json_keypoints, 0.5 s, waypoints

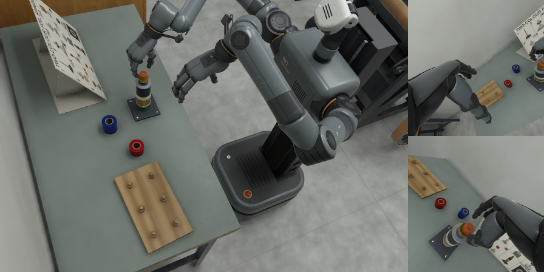R 603 -254 1023, 0 1 -100, 96 28 0, 28, tips 16 15 124, 26 76 125, 6 44 69, -13 42 60. L 535 13 1235, 0 0 -100, -100 0 0, 96, tips 17 13 122, 29 -106 123, 6 -107 125, -18 -107 121. Base. Camera 880 560 2058, -31 -40 -86, -90 41 14
{"right": {"points": [602.6, -255.9, 1143.4, 579.6, -261.0, 1023.3, 625.6, -247.5, 1023.5], "thumb": [16.1, 15.4, 123.7], "index": [26.2, 76.0, 125.3], "middle": [5.6, 43.5, 68.6], "ring": [-13.4, 41.9, 60.4]}, "left": {"points": [534.6, 12.6, 1355.1, 476.5, 12.6, 1235.2, 592.5, 12.6, 1235.1], "thumb": [16.9, 12.6, 122.0], "index": [29.1, -106.0, 123.5], "middle": [5.6, -106.9, 124.6], "ring": [-18.0, -107.0, 121.0]}, "base": [0.0, 0.0, 0.000]}

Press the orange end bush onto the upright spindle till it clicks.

{"right": {"points": [555.2, -234.6, 1227.4, 530.7, -240.1, 1107.3, 579.6, -225.8, 1107.5], "thumb": [16.2, 13.2, 123.6], "index": [26.4, 78.9, 125.2], "middle": [5.6, 44.0, 74.6], "ring": [-13.3, 40.2, 66.3]}, "left": {"points": [534.4, 12.8, 1355.6, 476.5, 12.8, 1235.6, 592.5, 12.8, 1235.6]}, "base": [0.0, 0.1, 0.000]}
